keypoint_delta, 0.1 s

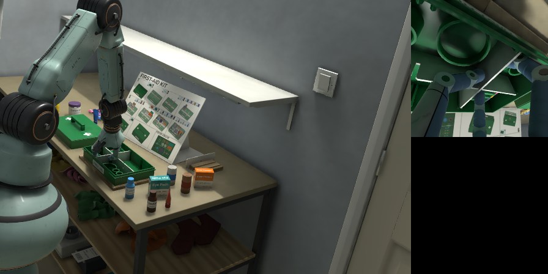R -266 743 1499, -5 95 32, -62 -28 73, 41, tips 0 0 142, 37 22 147, -37 22 148. Base. Camera 779, 5 38 93, 99 -14 0

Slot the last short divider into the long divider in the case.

R505484503502501499497497505t500501500i500500500m500500500 B500500500
